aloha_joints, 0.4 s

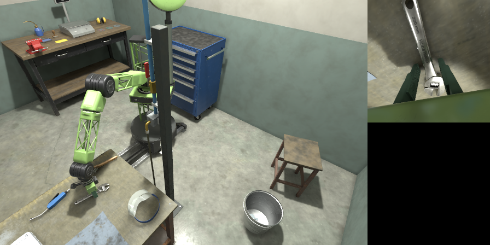R joints 4 61 76 0 43 42, 1029 -65 601, 0 0 -100, -72 -69 0, 43. Torso joints 471. Base. Camera 1585 545 1744, -74 -10 -66, -14 99 1
[0.068, 1.060, 1.334, 0.004, 0.748, 0.735, 0.41, 0.471, 0.000, 0.000, 0.000]

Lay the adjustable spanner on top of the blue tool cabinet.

[0.068, 1.060, 1.334, 0.004, 0.748, 0.735, 0.10, 0.471, 0.000, 0.000, 0.000]
